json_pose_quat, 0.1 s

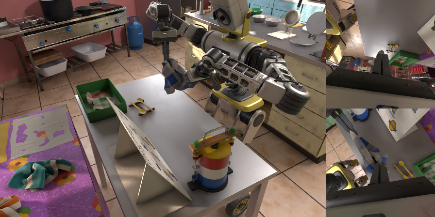R 346 -110 322, 18 40 -90, 91 -42 0, 2. L 331 66 253, -5 -62 -78, 100 -9 0, 2. Base. Camera 920 800 757, -43 -71 -56, -84 53 -4
{"right": {"position": [0.346, -0.110, 0.322], "rotation": [0.120, -0.820, -0.526, -0.188], "gripper": 0.002}, "left": {"position": [0.331, 0.066, 0.253], "rotation": [0.223, 0.697, 0.637, -0.243], "gripper": 0.002}, "base": [0.000, 0.000, 0.000]}

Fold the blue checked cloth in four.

{"right": {"position": [0.341, -0.100, 0.302], "rotation": [0.166, -0.784, -0.552, -0.229], "gripper": 0.001}, "left": {"position": [0.334, 0.087, 0.280], "rotation": [0.169, 0.717, 0.650, -0.188], "gripper": 0.000}}
